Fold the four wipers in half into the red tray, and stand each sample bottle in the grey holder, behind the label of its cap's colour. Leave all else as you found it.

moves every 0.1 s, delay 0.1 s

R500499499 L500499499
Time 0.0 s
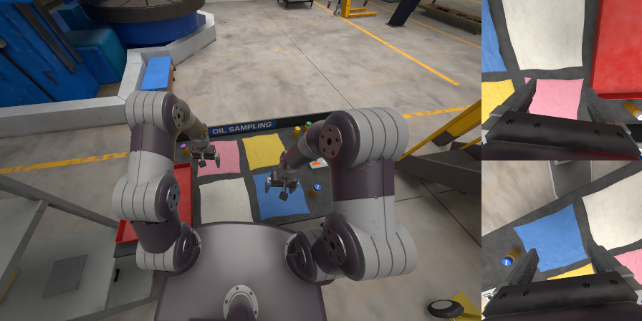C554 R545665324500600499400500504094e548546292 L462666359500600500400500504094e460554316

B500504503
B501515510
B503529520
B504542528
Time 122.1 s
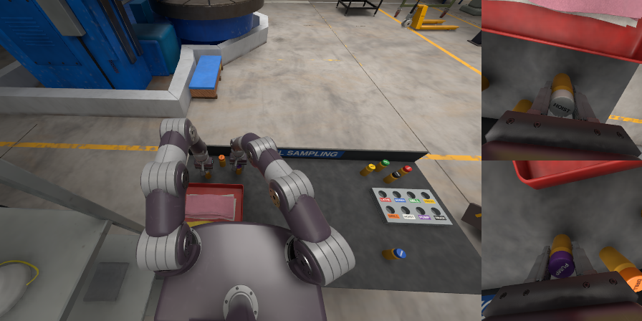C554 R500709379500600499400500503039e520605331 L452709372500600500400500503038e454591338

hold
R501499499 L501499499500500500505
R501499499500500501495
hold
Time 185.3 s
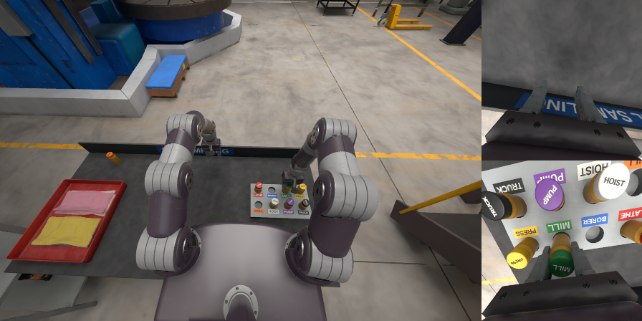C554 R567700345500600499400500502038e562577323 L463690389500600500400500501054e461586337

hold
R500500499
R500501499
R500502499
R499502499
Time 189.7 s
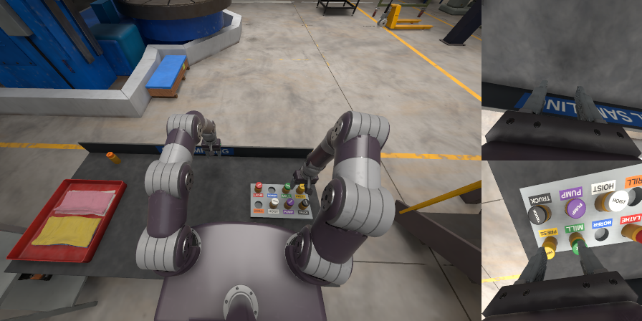C554 R579687337500600500400500501060e572565312 L463690389500600500400500501054e461586337

R520499486
R510499492
R503499497
hold
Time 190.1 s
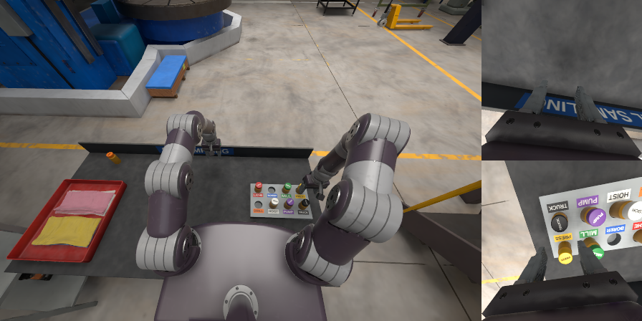C554 R586687332500600500400500501060e575564310 L463690389500600500400500501054e461586337

hold
hold
hold
B500502500
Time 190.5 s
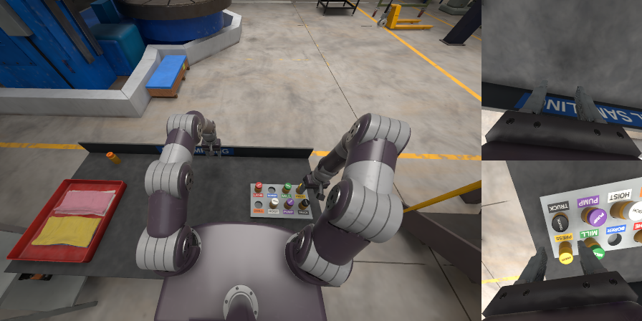C554 R586687332500600500400500501060e575564310 L463690389500600500400500501054e461586337

B500506500
B500513500
B500521500
B500528500
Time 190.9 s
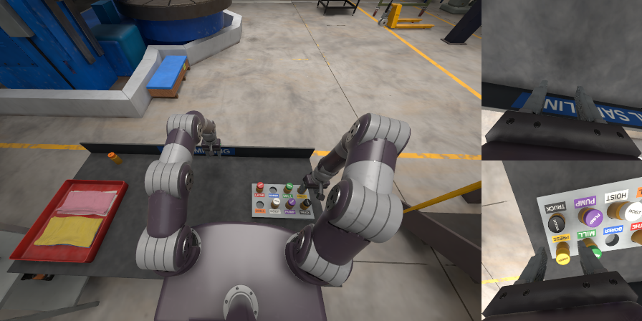C554 R585687332500600500400500501060e574564310 L462690389499600500400499501054e459586337

B500534500
B500540500
B499546500
B499552500
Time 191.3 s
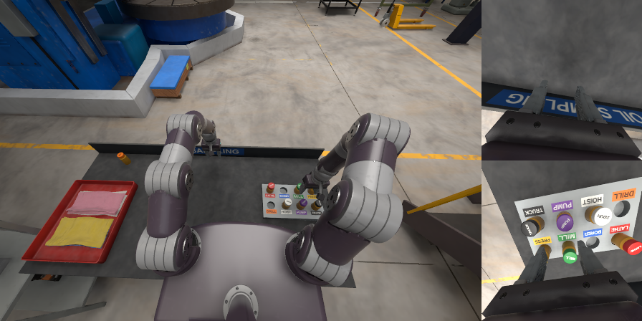C554 R586687332500600499400500501060e575564310 L462690389500600500400500501054e460586337

B500556500
B500560500
B499564500
B499568500
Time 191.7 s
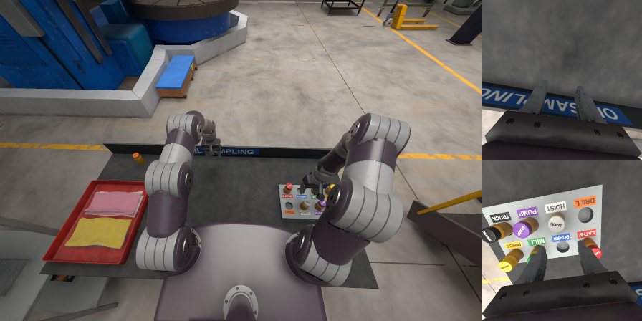C554 R586687332500600499400500501060e579564310 L462690389500600500400500501054e464586337

B500570500
B500571500
B499572499
B499573499
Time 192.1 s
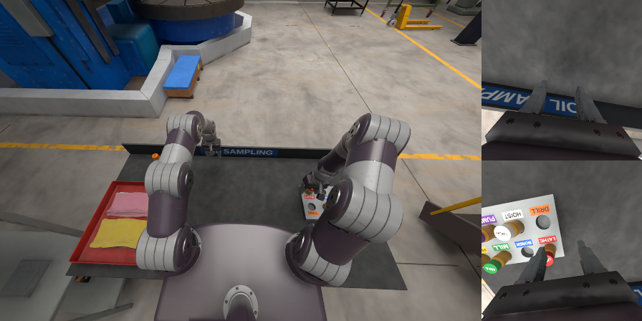C554 R586687332500600499400500501060e576564310 L463690389500600500400500501054e461586337

B500572500
B500570500
B499569500
B499566500
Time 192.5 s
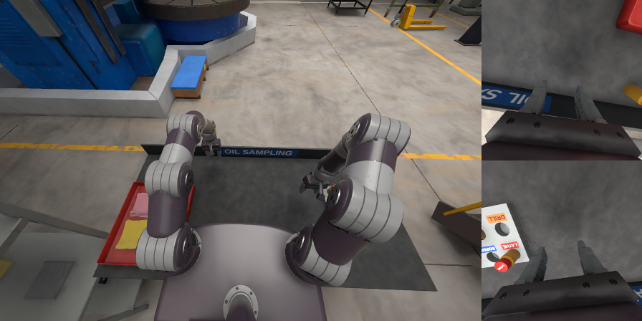C554 R586687332500600499400500501060e576564310 L463690389500600500400500501054e461586337

B500562500
B500559500
B500555500
B500549500
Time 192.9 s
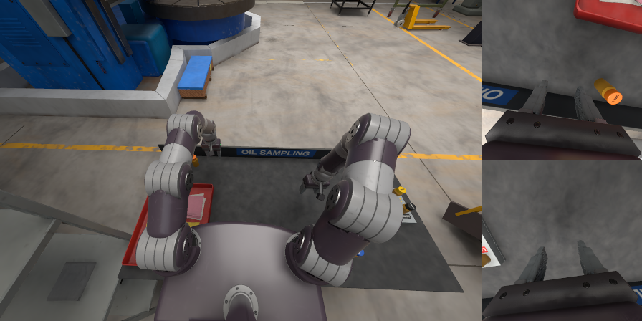C554 R587687332500600499400500501060e579564310 L463690389500600500400500501054e464586337

B500543500
B499538500
B499532500
B500525500
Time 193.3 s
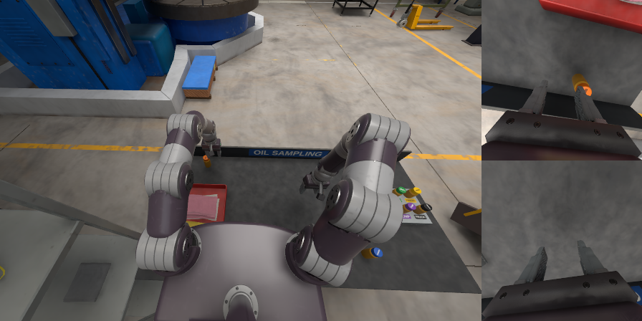C554 R587687332500600499400500501060e576564310 L463690389500600500400500501054e462586337

B500518500
B500511500
hold
hold
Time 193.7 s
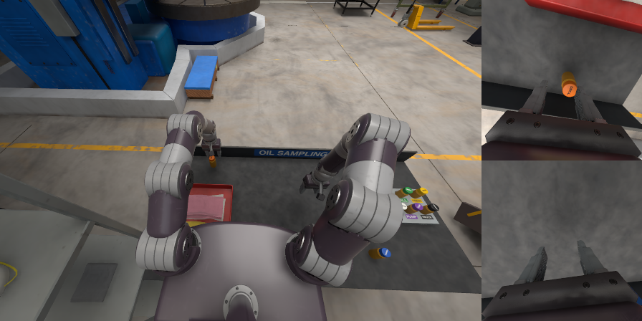C554 R587687332500600499400500501060e576564310 L463690389500600500400500501054e462586337

R503500498500500500503 L501499499500500500508
R509499497500501500500
R517499495500503500500 L497499499
R527499491500504500500 L496498498
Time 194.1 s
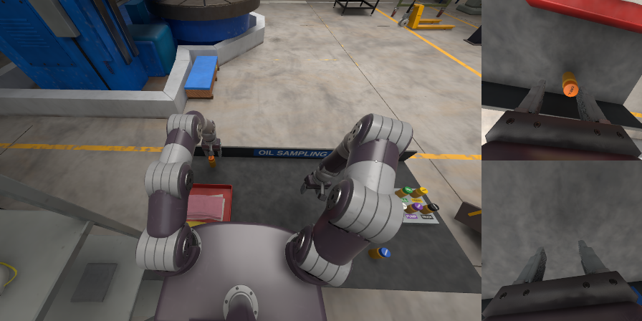C554 R590687331500600499400500503063e578565309 L462690389500600500400500501062e461586337

R534499488500505500500 L497498498
R538499486500507500500 L497498499
R540499484500507499500 L497499499
R539500482500507499500 L497499499
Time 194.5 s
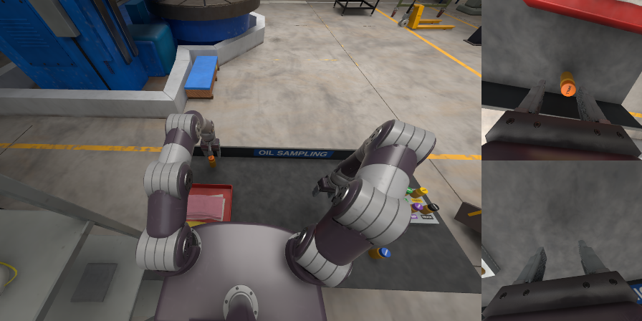C554 R606687326499600500401499512063e588566304 L461689389500600500400500501062e460586337

R537499481500507499500 L496499499
R535499479499508499500 L496499499
R534499479499508499500 L496499499
R533499478500508499500 L497499499
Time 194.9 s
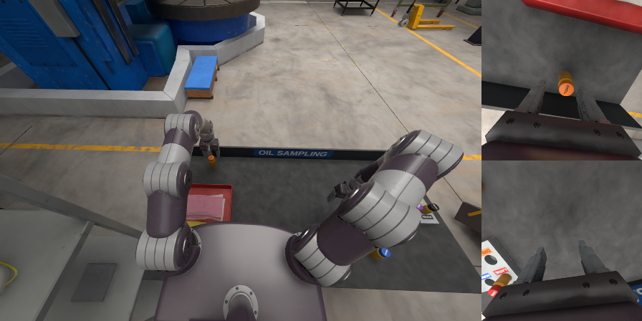C554 R622687318499600499403499523063e597568298 L460689389500600500400500501062e459586337

R532499477500508499500 L497499499
R530499476500509499500 L497499499
R528500476499509499500 L497499499
R528500475499509499500 L497500500
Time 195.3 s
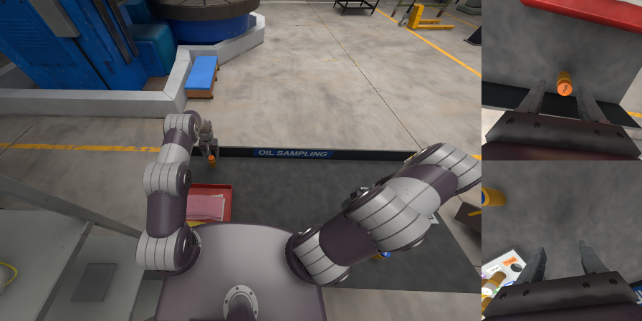C554 R635687309499600500407500536063e605570291 L459689389500600500400500501062e458586337

R526501472500509500500 L497500500
R525501470500509500500 L497500500
R524502469499510499500 L497500500
R524502467499510499500 L497501500
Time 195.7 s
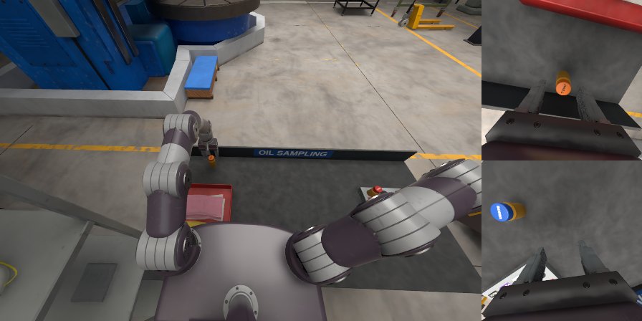C554 R648689295499600499413500550063e611573283 L458690390500600500400500501062e458586338

R522503465500510499500 L497501500
R521504464500511499500 L497501501
R520504463500511499500 L498501501
R517504464499510499500 L498501501
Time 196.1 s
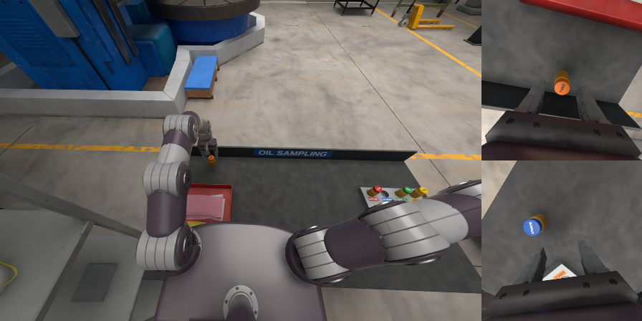C554 R656690282499600500421499562063e617576274 L457690390500600500400500501062e457587338

R515504467499509499500 L498501501
R511503472500508500500 L498501501
R508502478500506500500
R504501487 L499500500
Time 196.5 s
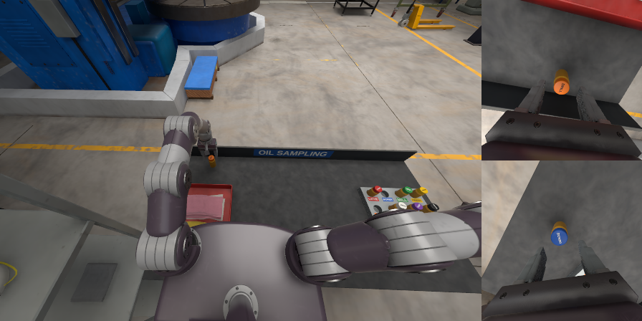C554 R662692269499600500429500571063e620580266 L457691391500600500400500501062e457588339

R500500495499501499500
hold
hold
R499498500500500500500 L499499499
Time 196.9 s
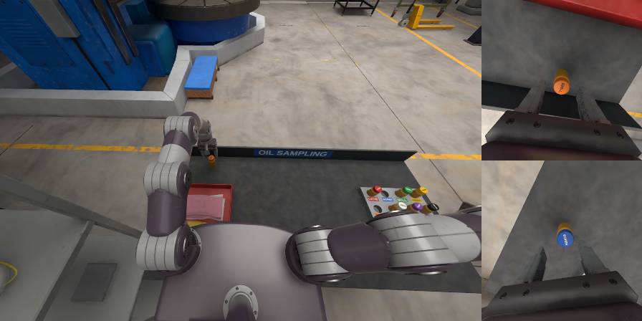C554 R662693269500600499430501571063e620580266 L457691391500600500400500501062e457589339

hold
R499499499
L498499499
R499499499
hold
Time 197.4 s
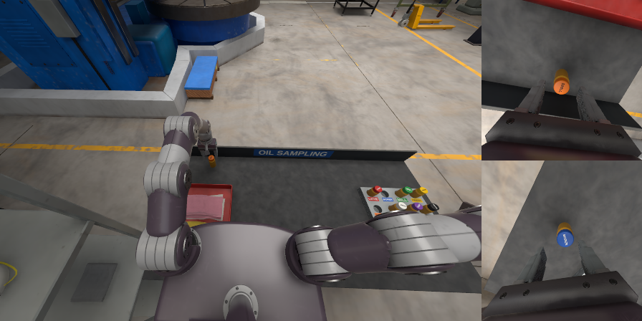C554 R662692269500600499430501571063e620580266 L456691391500600500400500501062e457588339

hold
R496502499 L499503502500499500500
R493506498501500500500 L499508505
R492511498 L498513506
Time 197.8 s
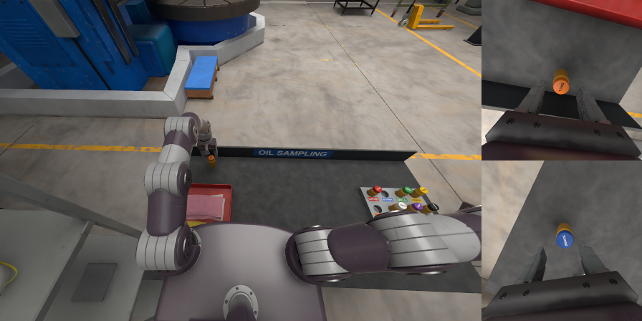C554 R660694268500600500430500571063e620580266 L456694393500600500400500500062e457591340

R493514499 L498517505
R495517499 L499520502501500500500
R498519499 L499521500
R499521499 L499521499
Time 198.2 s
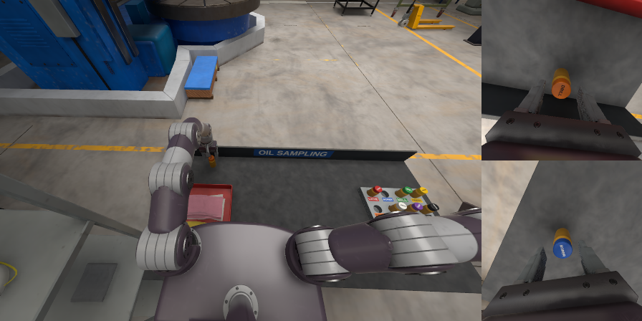C554 R659703268499600500430500571063e622586266 L456703394500600500400500500062e457599341

R499520499500500500500 L499520499
R499516499 L499517500
R499512500 L499512499
R499506500 L499506499
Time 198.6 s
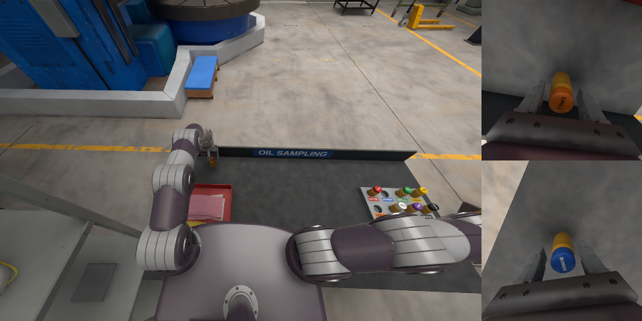C554 R659710268499600500430500571063e624592266 L456709394500600500400500500062e457606342

R499501499
hold
hold
hold
hold
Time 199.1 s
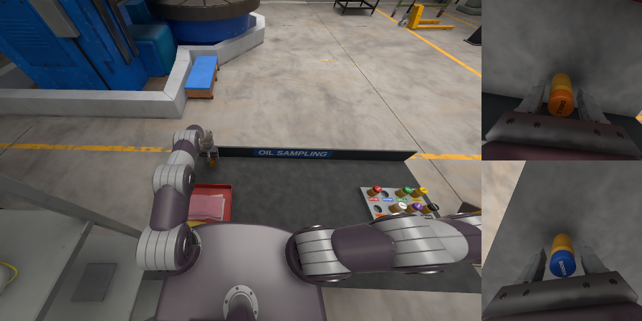C554 R659710268499600500430500571063e624593266 L456710394500600500400500500062e457606342

hold
R498498499
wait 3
R499499500501500500495 L500499499500500500495
hold
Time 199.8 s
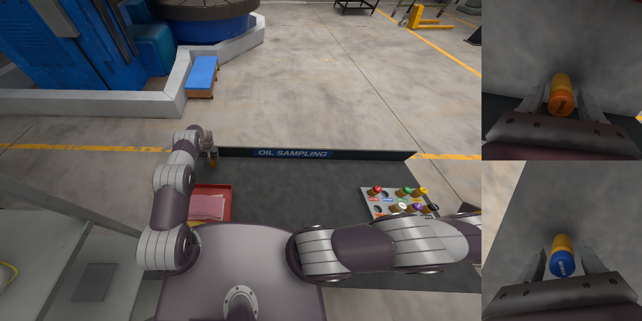C554 R658710268499600500430499571063e624592266 L456710394500600500400500500060e457606342

R499499499500500500500 L499499499
R499499499500500500495 L499500499500500500495
hold
R500499499500500500495 L499499499500500500495
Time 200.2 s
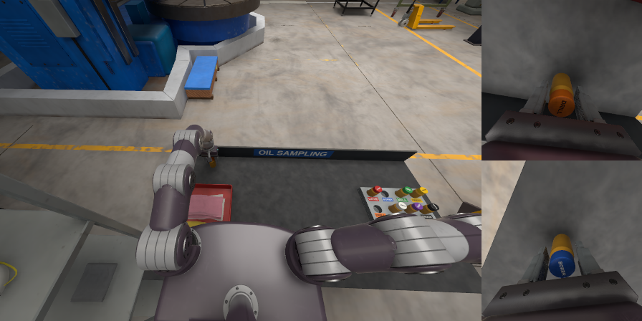C554 R658710268499600500430499571053e624592266 L456710394500600500400500500052e457606342

hold
R499499499500500500495 L499499499500500500495
hold
R499499499500500500495 L499499499500500499495
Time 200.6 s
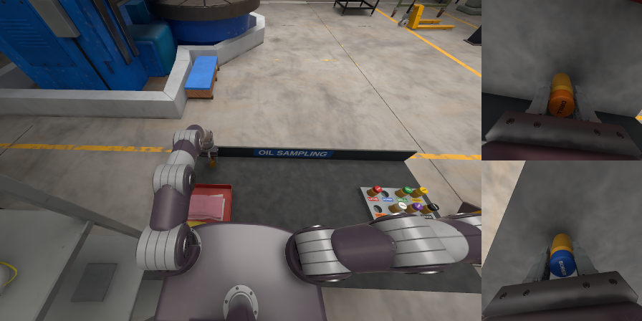C554 R658710268499600500430499571043e624593266 L456710394499600500400499500042e457606342

hold
R499499499500500500495 L499499499500500500495
hold
R499499499500500500495 L499499500500500500495
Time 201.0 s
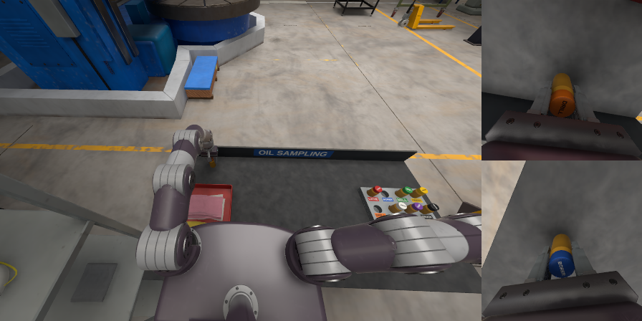C554 R659710268499600500430499571039e624593266 L456710394500600500400500500038e457606342

hold
hold
R499499499500500500505
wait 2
R499490500 L500491498501500500500
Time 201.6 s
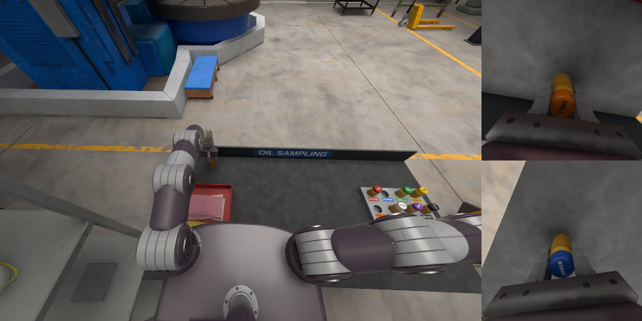C554 R658710268499600500430499571038e624593266 L456709394500600500400500500038e457606342

R499481500500500499500 L500482497
R498473501 L501475496
R494470504500499500500 L503473492
R490469512500496500500 L508473485
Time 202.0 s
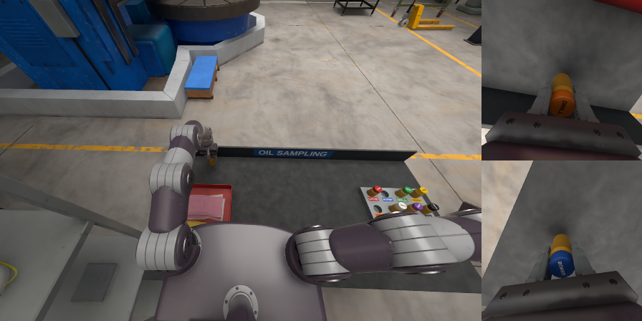C554 R658700270500600500429500571038e621584266 L457700392500600501400500500038e457596341

R485471520500494500500 L513476479
R481475524500492500500 L517481476
R479481526500491500500 L518486475
R479486527500491500500 L517491476
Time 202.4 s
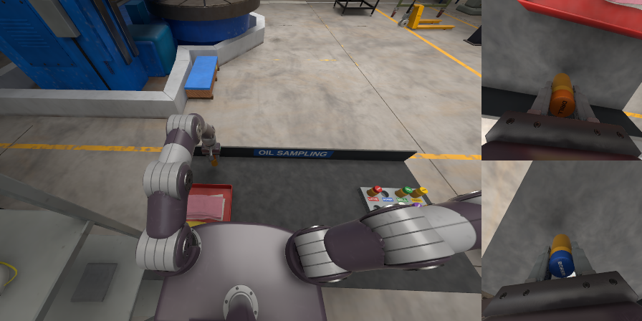C554 R649689281501600499421501561038e614573273 L465692382500600501400500500038e462583336

R478489527500491501500 L516494478
R477491528500492501500 L516495480
R476491529500492500500 L516495481
R475492529501491500500 L516495481
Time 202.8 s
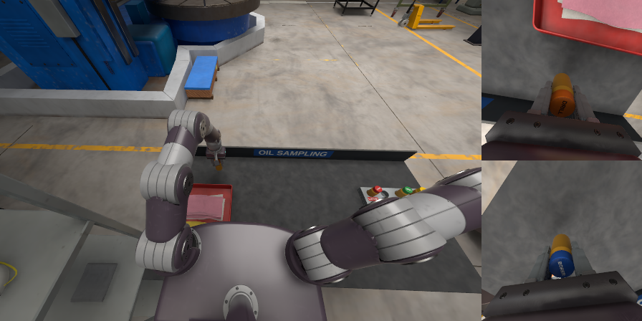C554 R641686292501600499415502552038e608568281 L472690374500600501400500500038e466578332

R475493529501492501500 L516496481
R474494530501492501500 L516497481
R473494530500492500500 L517497482
R472495530500492500500 L517497482
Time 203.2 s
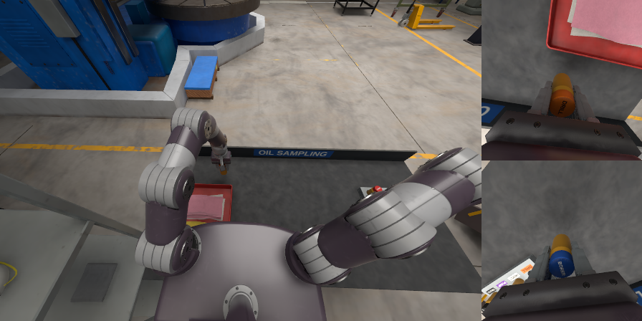C554 R630683305501600499409501541038e601565289 L480689367500600501400500500038e471574329

R472496529501492501500 L516498482
R472497528501492501500 L516497482
R472497527501493501500 L517498481
R471498526501493500500 L517499481
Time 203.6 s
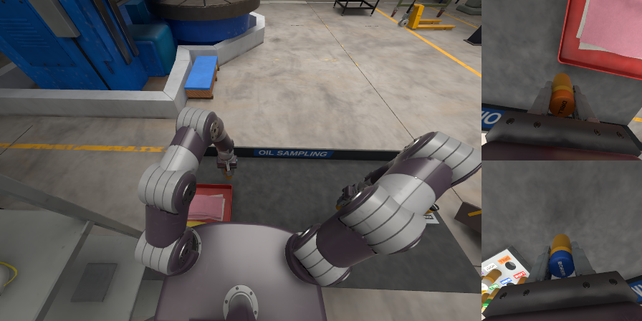C554 R617682318501600499404501530038e594563296 L488689358500600501400500500038e477571325

R471499525500493500500 L516499481
R470499524500493501500 L516499481
R469499524501493501500 L516499481
R469499523501493500500 L517499481
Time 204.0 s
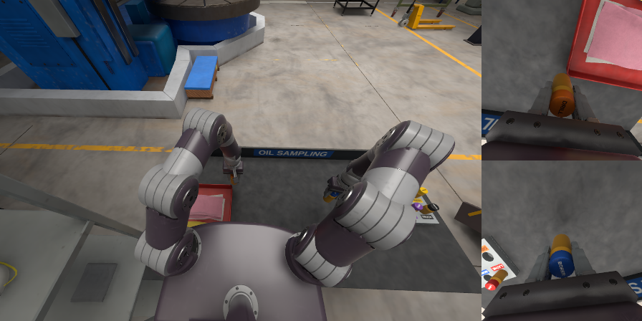C554 R606682328501600499402501521038e586563303 L495689351500600501400500500038e482570321

R469500522501494500500 L517499481
R468500522500494501500 L517499481
R467499522500494501500 L517499481
R466499522501494501500 L517499481
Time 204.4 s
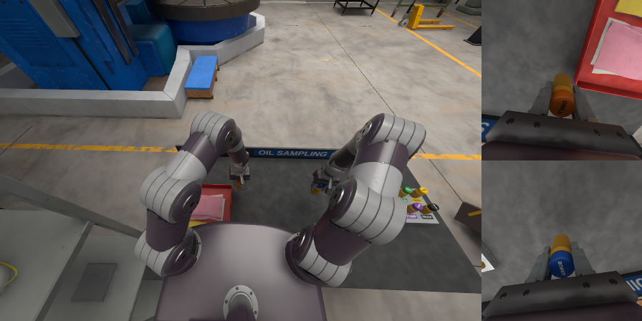C554 R593682337501600499401501512038e577563309 L503689344500600501400500500038e488569317

R466499520501494501500 L517499481
R468499518500495500500 L516499482
R470499517500495500500 L514499483
R474500514501496501500 L512499486
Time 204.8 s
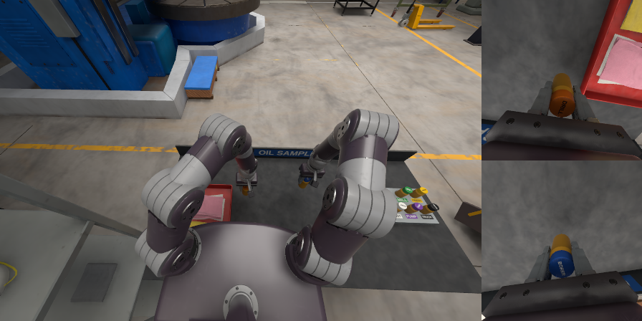C554 R578682346501600499400501503038e568564314 L511689335500600501400500500038e494568312

R480500510501497501500 L509499490
R489499505 L505499494
hold
hold
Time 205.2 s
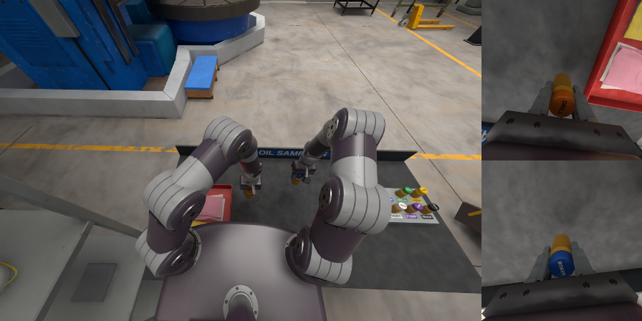C554 R575682348500600499400500501038e565564315 L514689334500600501400500501038e496568311

hold
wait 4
B500499500
B500494500
B500486500
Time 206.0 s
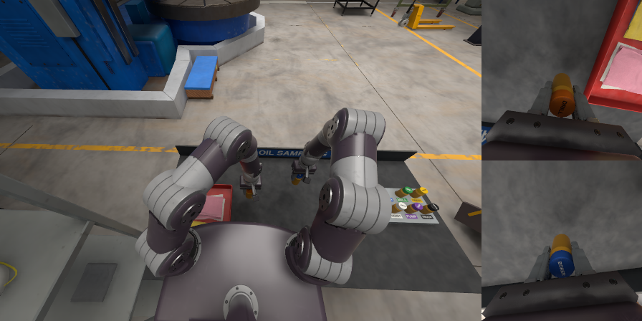C554 R575682348500600499400500501038e567564315 L514689334500600501400500501038e497568311

B500477500
B500469500
B499462500
B499456501
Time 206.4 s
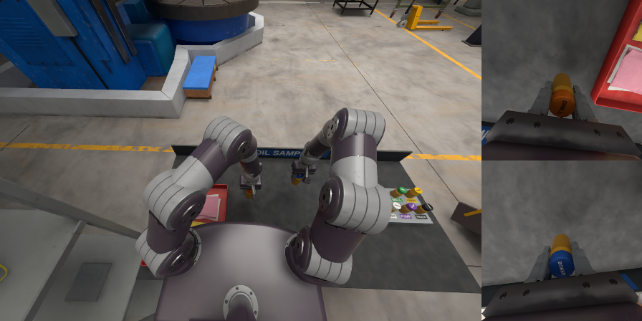C554 R575682348500600499400500501038e566564315 L514689334500600501400500501038e496568311

L500499499 B499451501
B500446500
B500441500
B499437500
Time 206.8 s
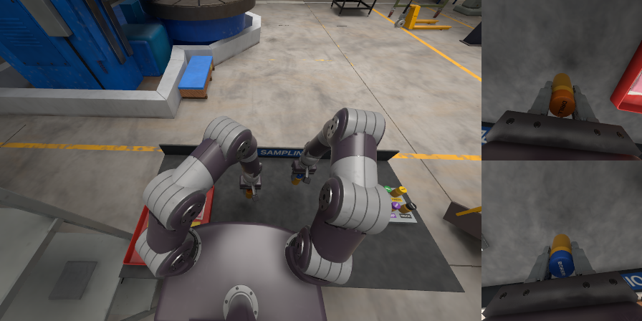C554 R575682348500600500400500501038e570564316 L514689334501600501400501501038e500568311

B499434501
B499432501
B499431500
B499431500
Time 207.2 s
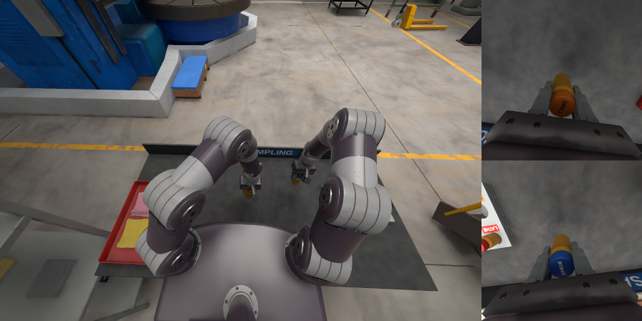C554 R575682348500600500400500501038e569564315 L513689334500600501400500501038e499568311

B499432501
B499433501
B500436500
L499499499 B500439500
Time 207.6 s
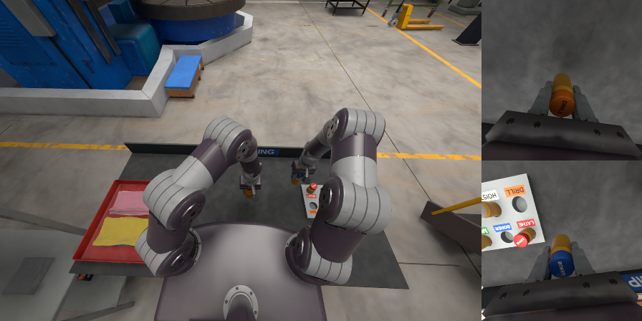C554 R574682348500600500400500501038e565564316 L513689334500600501400500501038e495568311

B499443500
B499448501
B500454500
B500461500
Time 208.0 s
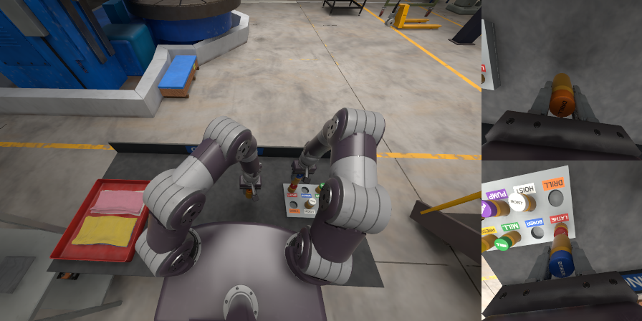C554 R574682348500600500400500501038e564564316 L513689334500600501400500501038e494568311

B499467500
B499474500
R498498499 B500482500
B500490500
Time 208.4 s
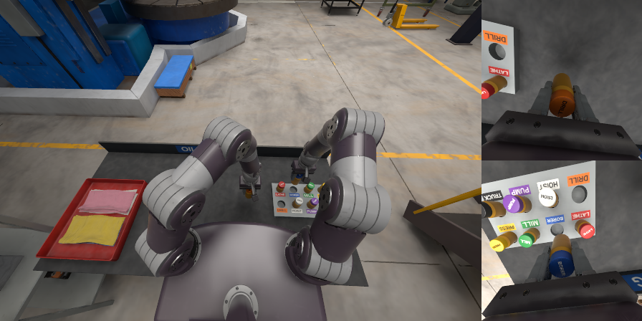C554 R574682348500600499400500501038e565564315 L513689334500600501400500500038e495568311

hold
hold
hold
hold
